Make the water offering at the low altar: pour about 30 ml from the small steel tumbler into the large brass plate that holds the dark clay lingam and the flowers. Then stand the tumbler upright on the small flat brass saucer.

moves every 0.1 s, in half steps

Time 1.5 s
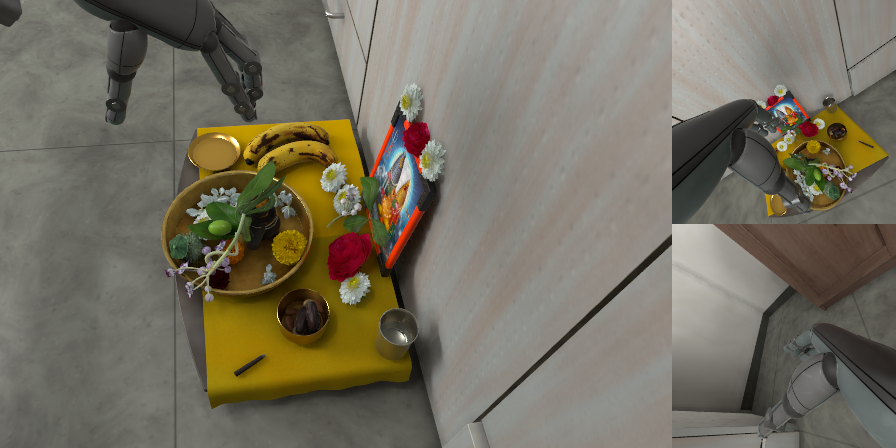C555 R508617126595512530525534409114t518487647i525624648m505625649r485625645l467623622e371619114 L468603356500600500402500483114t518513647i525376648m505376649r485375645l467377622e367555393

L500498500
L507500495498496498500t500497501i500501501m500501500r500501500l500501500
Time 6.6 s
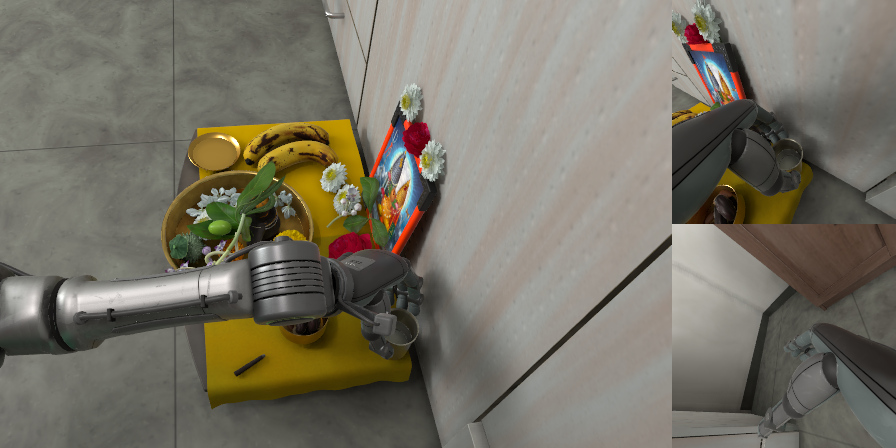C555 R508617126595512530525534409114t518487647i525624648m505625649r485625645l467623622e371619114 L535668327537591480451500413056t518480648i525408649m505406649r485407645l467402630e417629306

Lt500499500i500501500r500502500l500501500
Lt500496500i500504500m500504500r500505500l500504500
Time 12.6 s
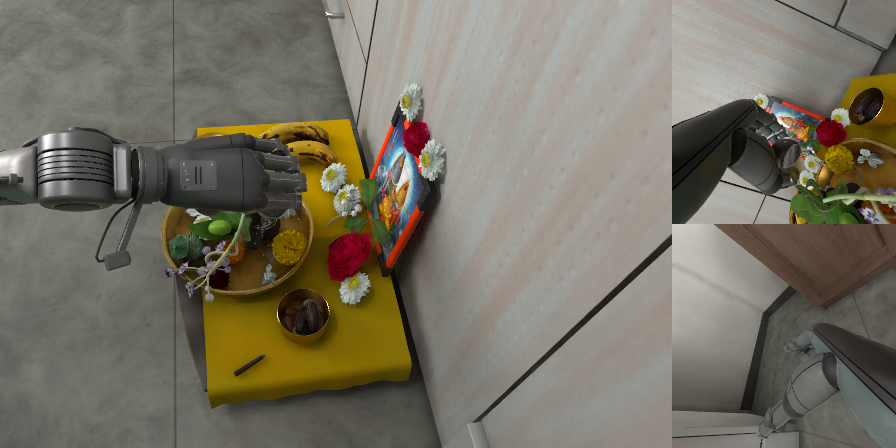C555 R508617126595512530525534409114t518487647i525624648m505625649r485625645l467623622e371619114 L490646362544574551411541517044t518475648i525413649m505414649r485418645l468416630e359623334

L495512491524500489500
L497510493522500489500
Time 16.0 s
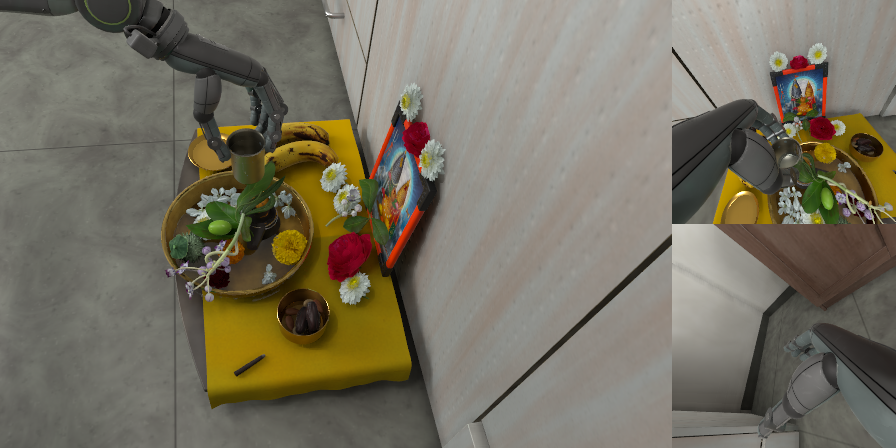C555 R508617126595512530525534409114t518487647i525624648m505625649r485625645l467623622e371619114 L480642381517591463407502462044t518475648i525413649m504414649r485418645l468416630e362584379

L459506561496450501500
L454510568498450502500
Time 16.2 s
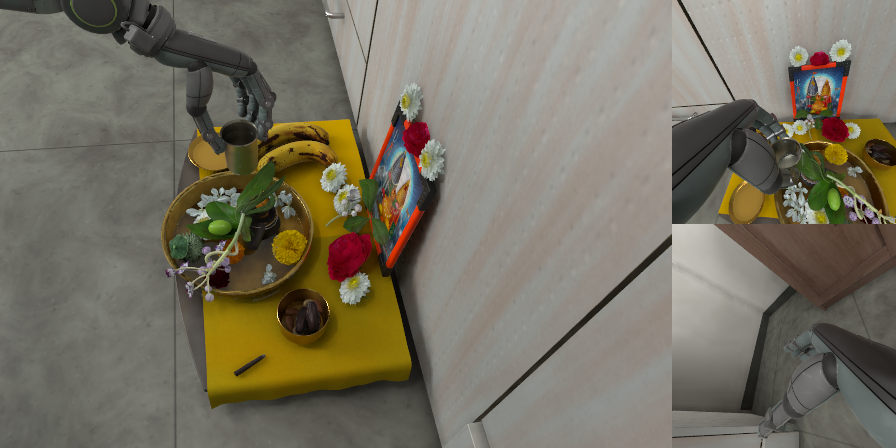C555 R508617126595512530525534409114t518487647i525624648m505625649r485625645l467623622e371619114 L477643388523591465416501446044t518475648i525413649m504414649r485418645l468416630e358582380

L446522583500452502500
L438536594502454502500
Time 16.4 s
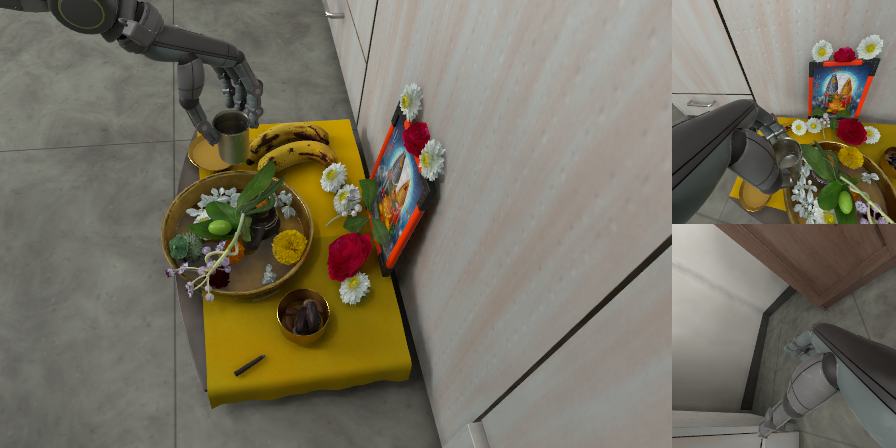C555 R508617126595512530525534409114t518487647i525624648m505625649r485625645l467623622e371619114 L473644394527591468424500435044t518475648i525413649m504414649r485418645l468416630e355580380

L438550596502460500500
L443560587502466500500
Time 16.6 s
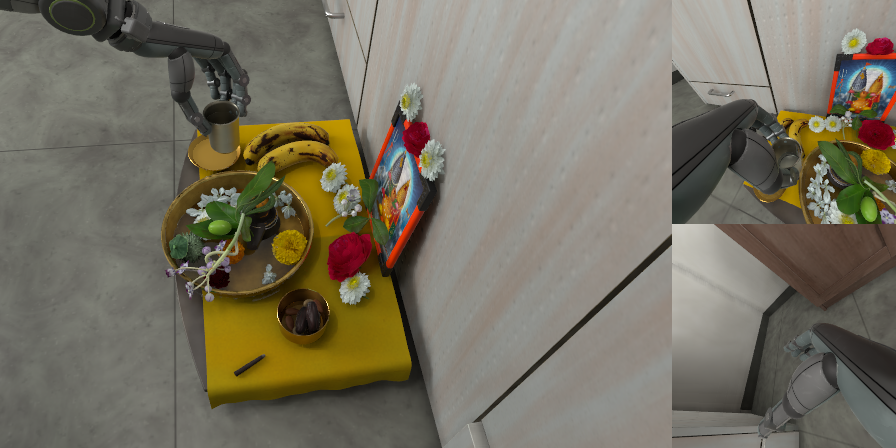C555 R508617126595512530525534409114t518487647i525624648m505625649r485625645l467623622e371619114 L468648402531591471432499426044t518475648i525413649m504414649r485418645l468416630e352579380

L457568562502476500500
L472570540502482500500
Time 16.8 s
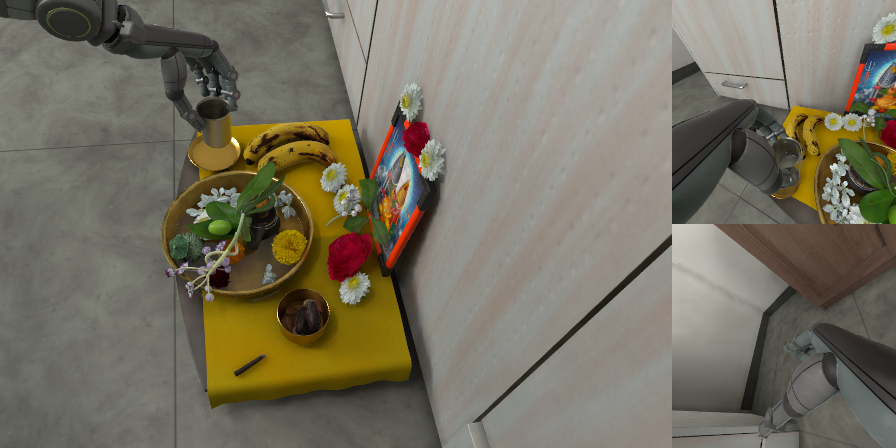C555 R508617126595512530525534409114t518487647i525624648m505625649r485625645l467623622e371619114 L464654409533591474439500421044t518475648i525413649m504414649r485418645l468416630e351581378

L487560520
L495546509
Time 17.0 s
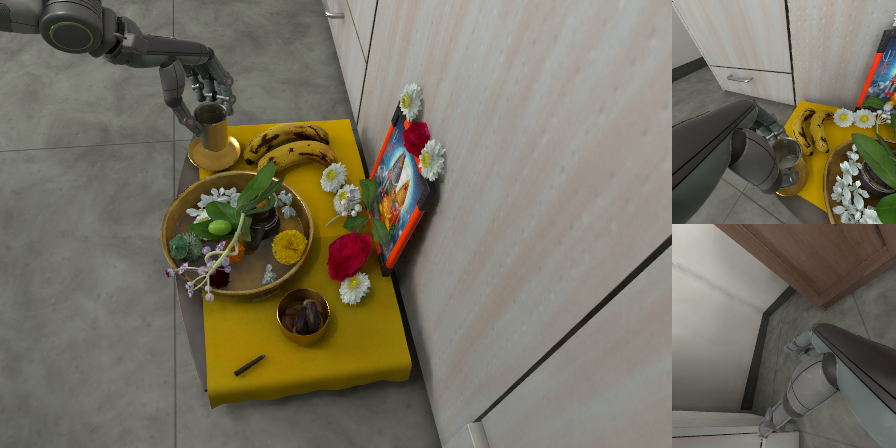C555 R508617126595512530525534409114t518487647i525624648m505625649r485625645l467623622e371619114 L462659411534591475442500419044t518475648i525413649m504414649r485418645l468416630e352585376

L498526502
hold
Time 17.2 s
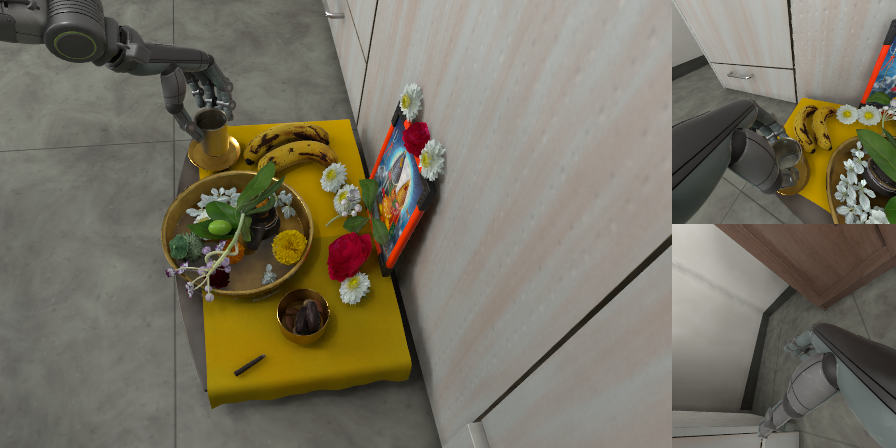C555 R508617126595512530525534409114t518487647i525624648m505625649r485625645l467623622e371619114 L462663412534591476442500418044t518475648i525413649m504414649r485418645l468416630e352587374

hold
hold
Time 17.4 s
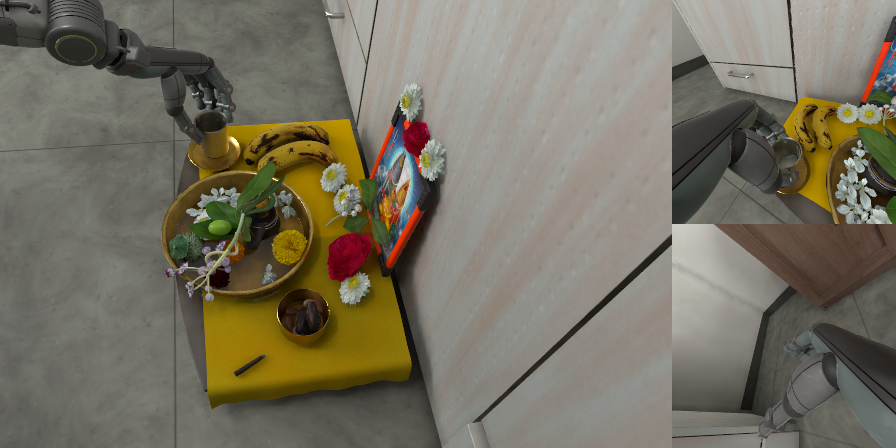C555 R508617126595512530525534409114t518487647i525624648m505625649r485625645l467623622e371619114 L462663411534591476442500418044t518475648i525413649m504414649r485418645l468416630e352588374

hold
L500496500
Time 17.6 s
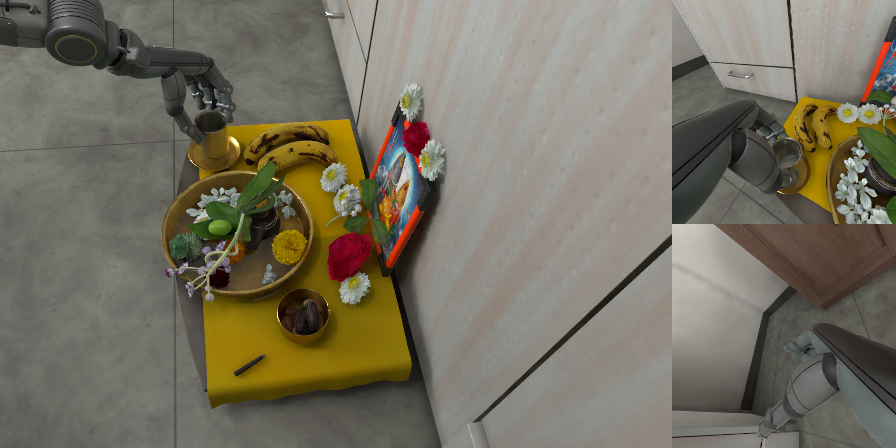C555 R508617126595512530525534409114t518487647i525624648m505625649r485625645l467623622e371619114 L462663411534591476442500418044t518475648i525413649m504414649r485418645l468416630e352588374

hold
L500494500
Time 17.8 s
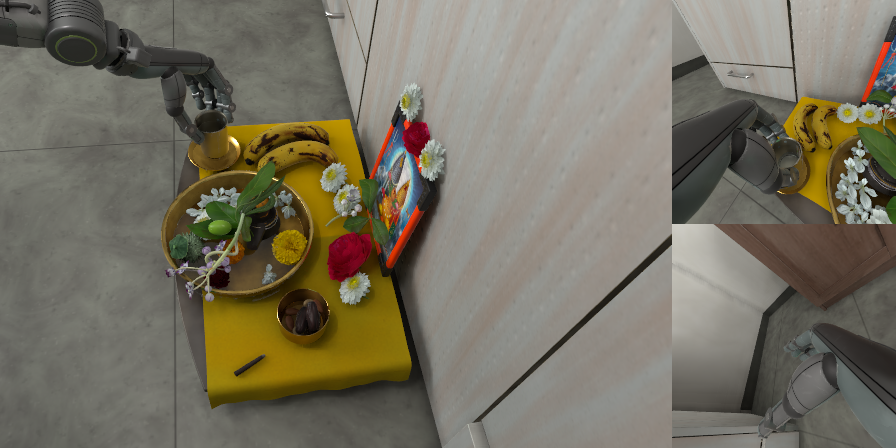C555 R508617126595512530525534409114t518487647i525624648m505625649r485625645l467623622e371619114 L462663411534591476442500418044t518475648i525413649m504414649r485418645l468416630e353588374

hold
hold
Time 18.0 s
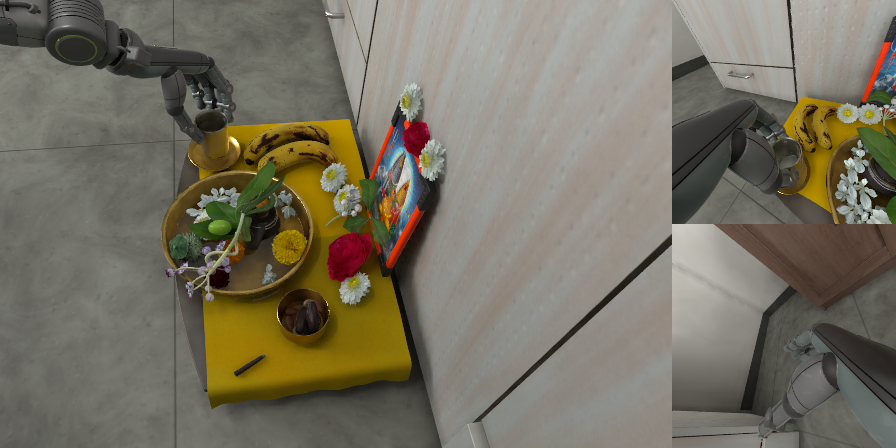C555 R508617126595512530525534409114t518487647i525624648m505625649r485625645l467623622e371619114 L462663411534591476442500418044t518475648i525413649m504414649r485418645l468416630e353588374

hold
L498504502t502481496
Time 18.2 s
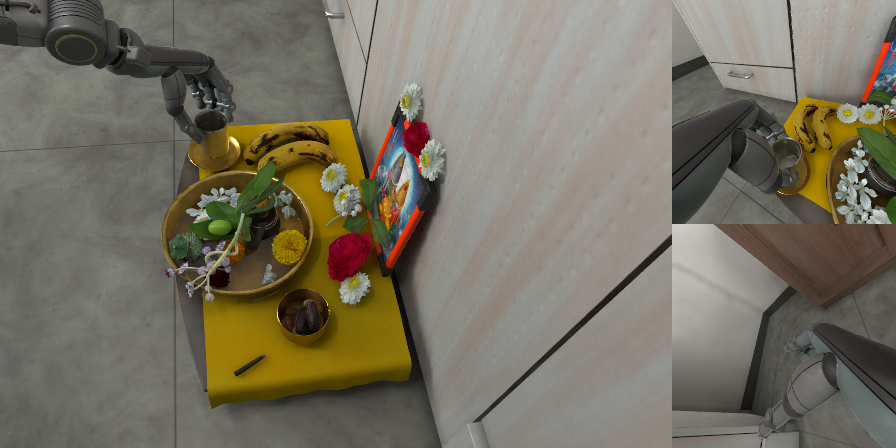C555 R508617126595512530525534409114t518487647i525624648m505625649r485625645l467623622e371619114 L462663411534591476442500418044t518475648i525413649m504414649r485418645l468416630e352588374

L497512504
L497518506
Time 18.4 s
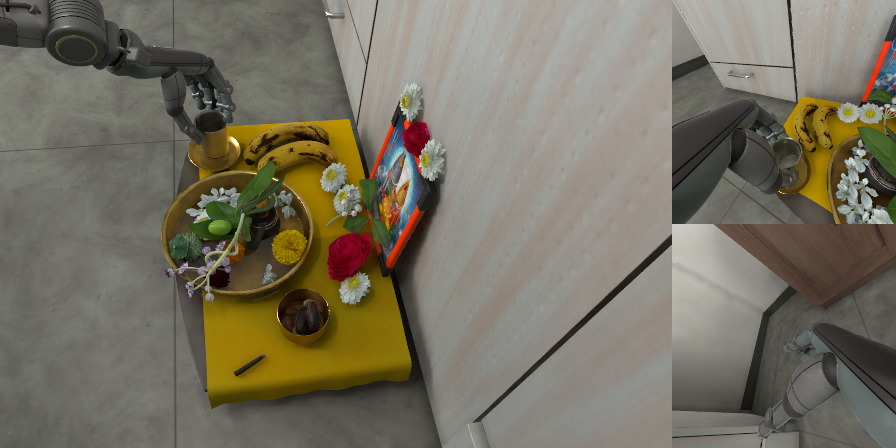C555 R508617126595512530525534409114t518487647i525624648m505625649r485625645l467623622e371619114 L462664412534591476442500419044t518475648i525413649m504414649r485418645l468416630e353588374

L497516504
L498512502
